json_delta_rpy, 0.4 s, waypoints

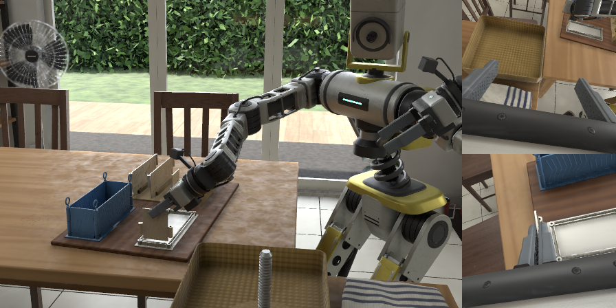R 648 -75 118, 57 -53 -63, -68 -73 0, 2. L 339 357 367, 63 -48 -62, -63 -77 -4, 110. Base. Camera 1099 1088 635, -47 -83 -29, -87 49 1

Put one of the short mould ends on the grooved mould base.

{"right": {"position": {"x": -4.4, "y": -22.4, "z": -15.6}, "rotation": {"roll": 0.0, "pitch": 0.4, "yaw": 0.3}, "grip": 0.00}, "left": {"position": {"x": 0.0, "y": -0.1, "z": 0.3}}, "base": {"forward": -0.2, "left": 0.1, "turn_left": 0.0}}
